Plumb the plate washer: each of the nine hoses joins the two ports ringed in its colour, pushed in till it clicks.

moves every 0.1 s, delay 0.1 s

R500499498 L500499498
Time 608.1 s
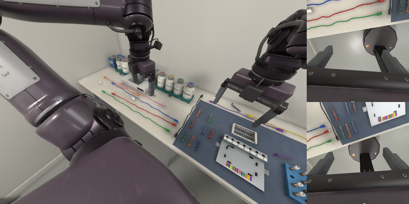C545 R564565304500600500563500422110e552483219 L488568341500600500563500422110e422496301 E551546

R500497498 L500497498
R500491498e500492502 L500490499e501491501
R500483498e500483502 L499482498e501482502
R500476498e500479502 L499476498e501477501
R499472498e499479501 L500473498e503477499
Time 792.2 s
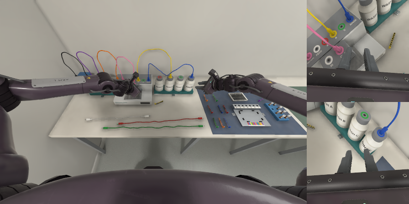C551 R575620381463568564558463573026e623551268 L474622376530569567566535434027e393545293 E500552

R497503477493490485500 L486504474492510514500
R497505476493490485500 L487505474491510514500
R498508476492490485500 L486508475490509514500
R498510477492491485500 L487510475490508513500e509489506
R498513477492491485500 L486513474490508513500
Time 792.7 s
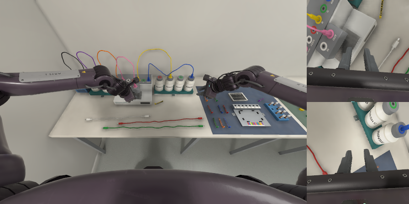C551 R574624369474584547532461586026e623547269 L467625363520585549543537418027e393539292 E500552

R499515476491492485500 L486514474490508514500
R499515476490493485500 L485516473489507514500
R499517476490493484500e485493524 L485516474488506514500
R499519476490494484500 L485517474488506514500
R500518477489495485500 L485518474488505513500
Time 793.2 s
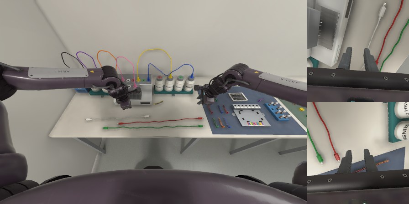C551 R574633356495595529508471595026e619544276 L460634349502596528522527406027e399536296 E500552

R500518476489495485500 L486518473487505513500
R500517477489495485500 L486517475487504514500e525500515
R500517479489497484500 L487516477488503514500
R501515483489498484500 L489515481488503514500
R502514487492498484500 L491514486490502514500
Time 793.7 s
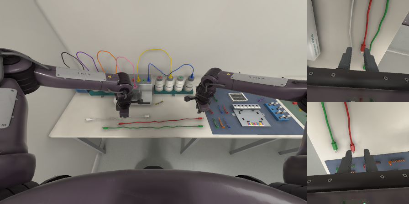C551 R574643345521597509495492600026e608544290 L452644336478597506510508401027e410536303 E500552

R502512491495499485500e466501526 L493511491493501514500e538506514
R502508495497499488500e470498521 L495508494496500512500e537502511
R501503498499500492500e478498514 L497504497498500508500e528501507
R500501499500500496500 L498501498500500504500e514501503
hold
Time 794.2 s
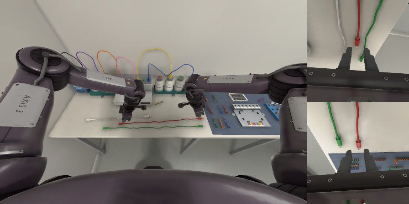C551 R575648342541591503492500600026e593544300 L450649332459591497508500400027e427539308 E500552

hold
hold
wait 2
R500500498 L500500499
R501500498
hold
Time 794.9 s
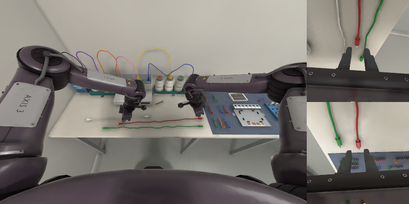C551 R575648342542591503492500600026e593544301 L450648332458591497508500400027e428538309 E500552

hold
R499499499
hold
R501501499 L498502499
R504506500 L495506499
R509512500 L491512499
R513519500 L486519498
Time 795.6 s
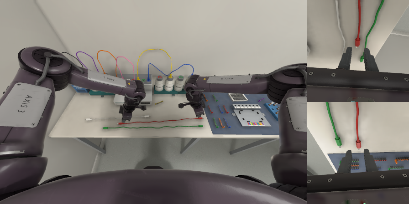C551 R576649342542591503492500600026e593545301 L449650333458591497508500400027e428539309 E500552

R515522501501500500500 L484522498
R514522501 L485522499
R511520500 L489520498500501500500
R507517499 L492518498
R503513500 L496514499500500500500
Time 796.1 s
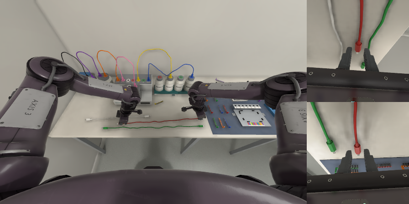C551 R584661343542591503493500600026e595551300 L442661332458591497507500400027e425546309 E500552

R502509499 L497509499
R500504499 L498505499
R500501499
hold
hold
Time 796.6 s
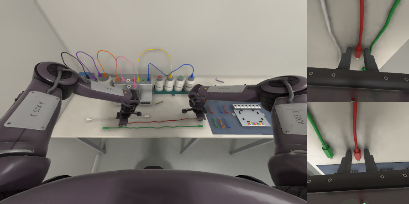C551 R585665343542591504492499600026e594554301 L441665332458591497507500400026e426549309 E500552

R499500499500500500481 L499501498500500500481
hold
hold
hold
R500500500
hold
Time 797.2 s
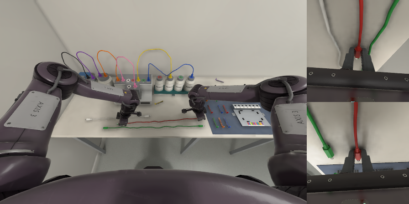C551 R585665343542591503492500600015e594554301 L441665332458591497507500400015e426549309 E500552

hold
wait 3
R499494499e497496502 L500495499
R498487499e499492501 L500488500
R497474499500501502500e507485497 L502474500500499497500
R495462498500502505500e514479491 L504462499501499495500e492489497
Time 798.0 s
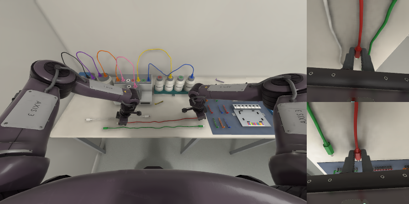C551 R584662343542591503492500600014e594552300 L441662332458591497507500400014e425548308 E500552

R493453499501502509500e521476484 L505454499502498491500e471472488
R491451500503503513500e525477479 L505450501503498488500
R489451504505504514500 L504450506505497486500
R489453510506505515500 L502454511506496486500
R489457515508505515500 L498458517507496487500
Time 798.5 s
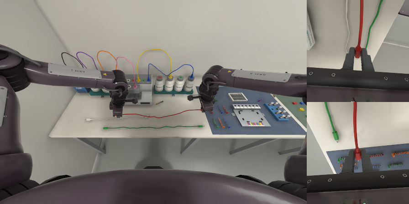C551 R580637345522597507499493600014e607540290 L444637335477597502512505401014e408532301 E500552

R488461520509506515500 L496461521507496487500
R486465523508508515500 L495465524506495486500
R485468527507509515500 L494469528505494486500
R481472530504510515500e494495506 L495473531503493487500e492498491
R477476532501510515500e486494515 L498476534500492487500e501498500
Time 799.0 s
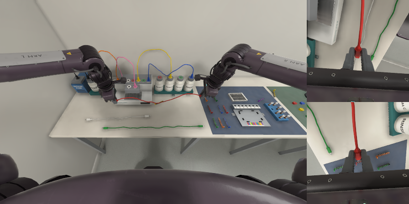C551 R573617358496598520517481597014e614536282 L442618348502599512524511404014e393527288 E500552

R474481533498511514500 L500481535497491487500e509501509
R473485533496513513500 L502486536495491487500e517504517
R472490533495514512500 L502490536494490488500e524505522
R471492533495514511500 L503493536494490489500e530506525
R470495532495515510500 L504496536495489490500
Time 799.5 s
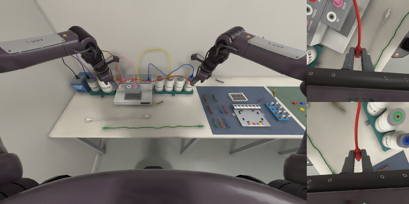C551 R560609375477596518540492591014e603534292 L442609366522597507540497408014e398528292 E500552

R469497532496516509500 L505498536497488491500
R468499532499516508500 L506499536499487491500
R468499531501517507500 L506500535501486491500
R468500529503517507500 L508502533503486491500
R468501527505517507500 L509505531505487492500
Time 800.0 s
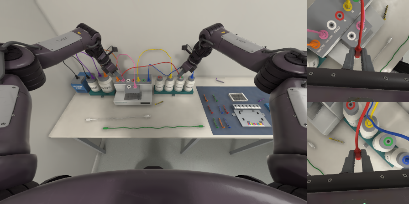C551 R541608395467592522568507573014e584539304 L445609389539592510560483422014e414534303 E500552

R470502524507516507500 L510508527508488493500
R473503521509515506500 L511510524510488493500
R475503517511513506500 L510509520512489493500
R477502513514511506500 L510508516515491493500
R480501511516510505500 L510506514517492494500
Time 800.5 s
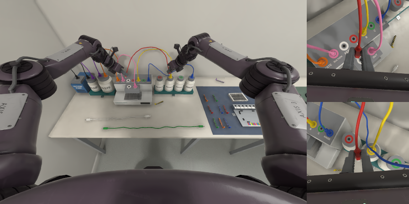C551 R525610408465582545585507552014e579546307 L451614404547582534573486433014e413545304 E500552

R480501510516510505500 L511505513517493494500
R480501509515510504500e500514499 L513504512517493495500
R480501508514509503500 L514504512516493497500
R483500506511507501500 L512502509512495498500
R488500503507505501500 L508500505507497498500
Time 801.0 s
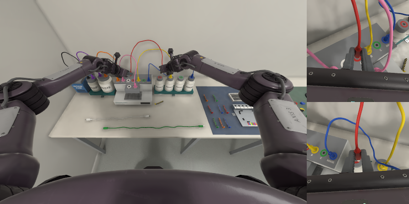C551 R514611414471564571593501537014e583554306 L457617412547564561581498441014e402557298 E500552

R494499500 L505499501504498499500
R499499498501500500500
hold
hold
hold
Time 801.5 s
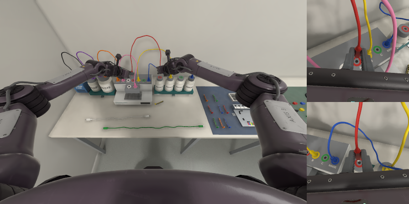C551 R512611415473560575594500534014e582556306 L459618413546560566582500443014e401559297 E500552

R501499499
R502499499
L502498498
hold
hold
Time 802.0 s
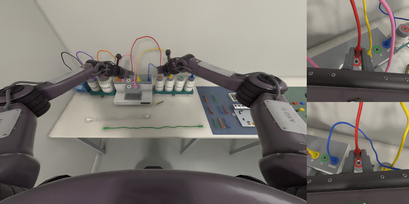C551 R512611415473560575594500534014e582556306 L459618413546560566582500443014e401559297 E500552

hold
R500504499504500501500 L501504498503500498500
R500509500508500503500 L501509498506500496500
R499516499511500504500 L500516498509500494500e499518495
R499519499513500505500 L500517499511500492500
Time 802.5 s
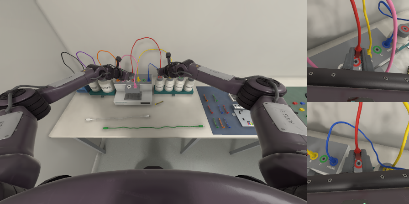C551 R512614415471554579594500534014e583559305 L459620413548554569582500443014e400562296 E500552

R500517499510500504500 L500516498509500494500
R501513499506500502500 L500513498505500497500
R500510498 L501510498
R500509498500500500500 L501509498
R501507498499500500500 L501507498499500500500
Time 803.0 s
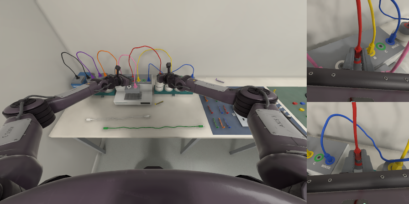C551 R511622415469542585594500534014e584567303 L459628413552543574582500443014e400571293 E500552

R501507498498500500500e493501503 L501508498
R501507499e494499503 L501508498498500501500
R500507499
hold
hold
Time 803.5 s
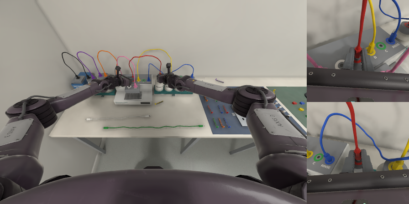C551 R511623416469542585594500534014e583567305 L459629414552542575582500443014e401571294 E500552

hold
R501510498498500499500 L501510498
R501513498497500499500 L501514498497500502500
R501516498 L500517497496500502500
R501519498496499498500 L500520497
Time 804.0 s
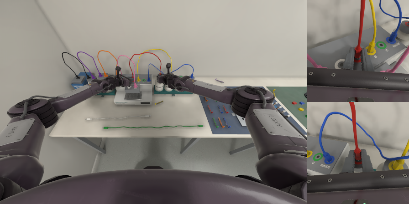C551 R512623417469542586594500534014e582567305 L459629415551542575582501443014e401572295 E500552

R501523498495499497500 L500523497495500502500
R501526498494500497500 L500526497494500503500
L500527497
R502525498
hold
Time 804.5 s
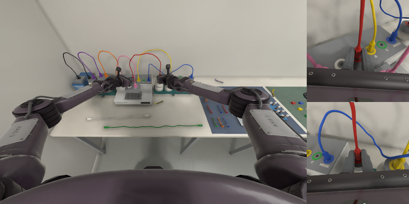C550 R511625419470541586594500533014e580569307 L459630416551541575582501443014e403573298 E500552

hold
L500520497495501503500
L500515498
L501515498491500505500
L501515499488500507500
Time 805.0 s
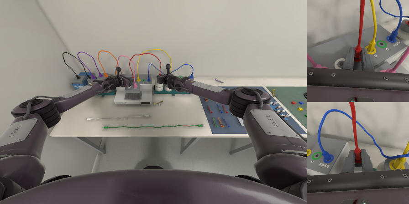C551 R511625418469542586594500534014e581569307 L459630416551543574582501443014e402573297 E500552

hold
L501515498
L500515497500500499500
L500515496504500496500
L499515496506501495500
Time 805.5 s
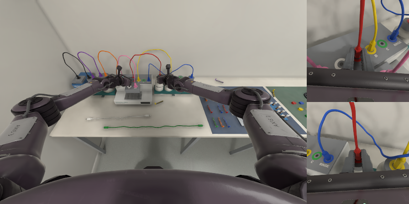C551 R511625418469542586594500534014e581569307 L459630416551544574582500443014e403572298 E500552

L499515496505501496500e500511495
L500515497500500499500
L500515497495500503500
L501515499490500506500
L502515499487500508500
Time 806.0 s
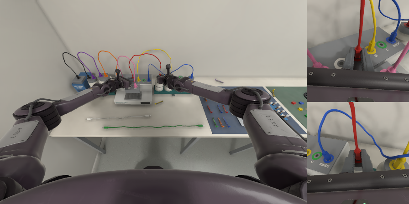C551 R511625418469542586594500534014e581569307 L459631415553537576582501443014e402575296 E500552

hold
L500515497497500501500
L499518496498501500500
L499522496496501502500
L500523497
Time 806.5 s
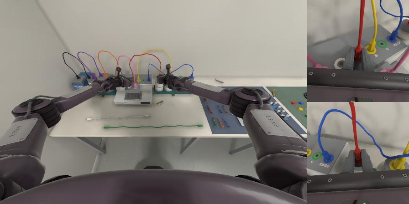C551 R511625418469542586594500534014e581569307 L459631416552542575582500443014e403573297 E500552

L500523497494500503500
hold
hold
L500517497495500502500
L500513497
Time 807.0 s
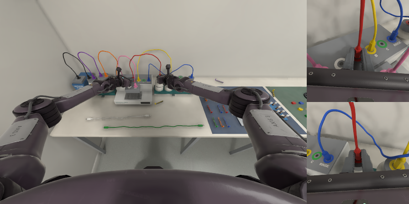C551 R511625418469542586594500534014e581569307 L459631416552542575582501443014e403573298 E500552

L501513498492500505500
L501513499489500507500
L501514498
hold
L500514497500501499500
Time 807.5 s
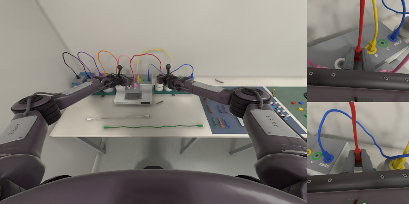C551 R511625418469542586594500534014e581569307 L459631416549549572582500443014e404570299 E500552

L500514496504501496500
L499513496506500495500
L499513496506500496500
L500513497501500499500
L501513497495500503500
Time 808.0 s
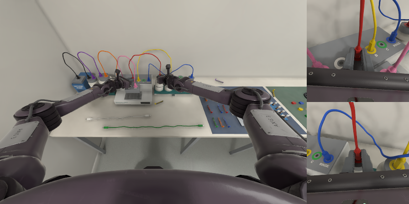C551 R511625418469542586594500534014e581569306 L459631415553535577582501443015e402576295 E500552

L501513499490501506500
L502513499487501508500
L501513498492500505500
L500513497498500501500
L500517497
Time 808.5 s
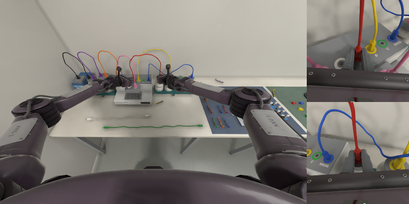C551 R511625418469542586594500534014e581569306 L459631415551544574582501443014e403573297 E500552

L500521497496500502500
L500522497494500503500
hold
hold
R501515498496499498500 L500515497496500502500e501498502
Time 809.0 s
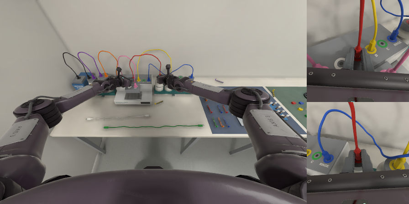C551 R511625418469542586594500534014e581569307 L459631416551543574582501443014e403573297 E500552

R501509498497499499500 L500509497497500501500
R501503498498500499500 L500503498498501500500
R501498498499500500500 L501497498500501500500
R501496498500500500500 L501496498500500500500
hold
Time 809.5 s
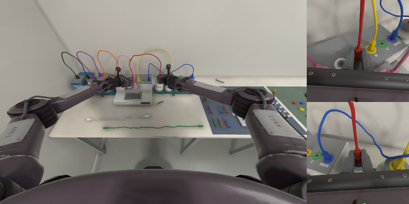C551 R512625416469542585594500534014e583568303 L459631413552543574582500443014e401572293 E500552

hold
R501496498500500500512 L501496498500500500512
hold
R501497498
hold
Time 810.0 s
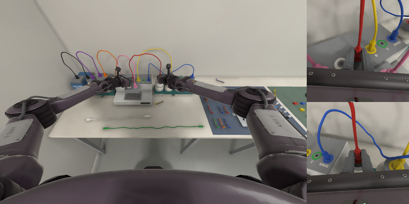C551 R512624415469542585594500534020e584568302 L459631412552543574582500443014e400572292 E500552

hold
hold
R501501498 L500503498
R502499494 L498500495
R504495488 L494495489
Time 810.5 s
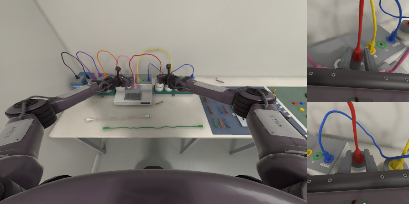C551 R512624415469542585594500534026e584568303 L459630412552543574582500443026e400571293 E500552

R508490480e515493495 L488489481
R510487472500498499500e523488491 L485486475500501501500
R513489469500496495500 L486487471500503504500
R516494470500493492500 L489490471500505508500
R517499472499490489500 L491492472499507511500
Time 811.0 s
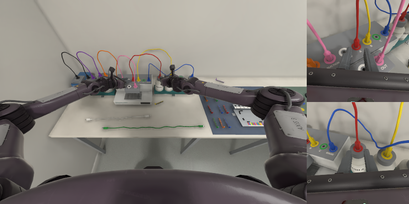C551 R516619404468543584593497536026e595563299 L453625403552544573581502441026e390567285 E500552

R518501473499489487500 L493494472498509513500e488480491
R518501472498488486500 L493496471498510515500
R519501472497488486500 L493497470498510515500
R519501472497488486500e513483489 L492498470497509514500
R519503471496488485500 L492498471496509514500
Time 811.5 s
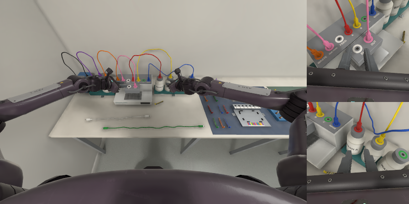C551 R527620388463555575578475557026e607556290 L448622386550561562566520428026e381557278 E500552

R519502472495489485500 L492499471496509514500
R519503472494489486500 L492500471496509515500
R519502472494489486500 L492501470495508515500
R520502471494489485500 L493502470494508514500
R520504471493490485500 L491504471494508514500e500490501
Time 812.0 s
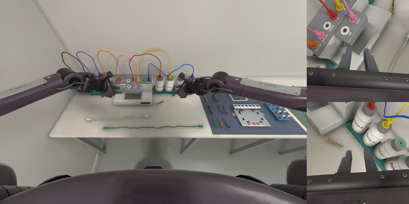C551 R537621373466572561555463575026e614548283 L443622370540578549546529416026e378551273 E500552

R520506472492491485500e500492500 L491506471494507514500e502489503
R520509472492491486500e500490499 L491507471493507515500
R521511471491491486500 L491509470492507515500
R522512471491492485500 L491511470492506514500
R521515471490493485500 L490514470493506514500
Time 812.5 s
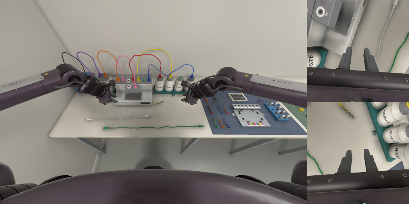C551 R548626357479587544530463588026e617542280 L438627354522591534526528408026e378547273 E500552

R521517471490493485500 L490516470492506514500
R521517471490493485500 L490516470491505514500
R521518471489494485500 L490517470491504515500
R522519471489495486500e489496513 L490517470491504515500
R522518471489496486500 L490517471491504514500e514498519
